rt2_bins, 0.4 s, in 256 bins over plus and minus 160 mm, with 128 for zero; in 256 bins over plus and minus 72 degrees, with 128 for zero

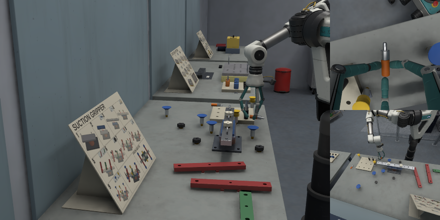R 67 -489 72, 0 0 -100, 94 35 0, 23, tips 0 -13 199, 13 8 201, -23 13 199. Base. Camera 907 1117 603, -24 -93 -27, -97 25 0

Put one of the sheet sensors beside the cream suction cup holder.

0 157 80 158 129 129 127 243 128 128 128 128 128 128 128 128 128 128 128 128
